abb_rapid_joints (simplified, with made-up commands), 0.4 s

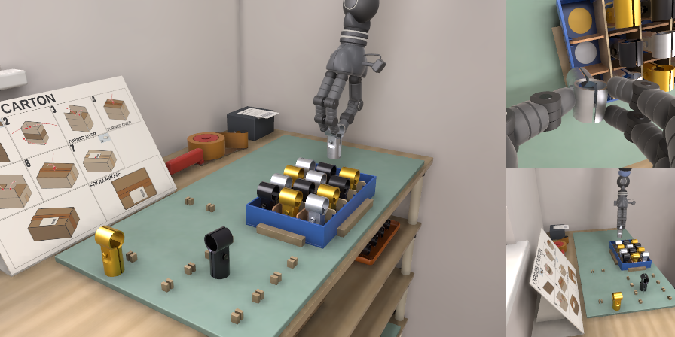R joints 12 130 -106 125 14 5 87, 53 -777 166, 23 -3 -97, 97 -11 23, 27, tips 0 -25 176, 15 24 178, -15 24 178. Torso joints 877. Base. Camera 949 -264 470, -70 -60 -38, -65 76 -1
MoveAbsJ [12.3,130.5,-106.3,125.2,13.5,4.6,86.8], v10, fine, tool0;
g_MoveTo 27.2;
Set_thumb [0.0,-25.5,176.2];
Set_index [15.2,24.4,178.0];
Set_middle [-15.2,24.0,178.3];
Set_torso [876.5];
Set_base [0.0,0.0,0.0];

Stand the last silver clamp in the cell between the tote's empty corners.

MoveAbsJ [10.7,129.0,-103.2,125.8,13.0,5.8,76.5], v100, fine, tool0;
g_MoveTo 12.4;
Set_thumb [0.0,-11.5,171.4];
Set_index [15.2,14.2,175.1];
Set_middle [-15.2,13.2,174.6];
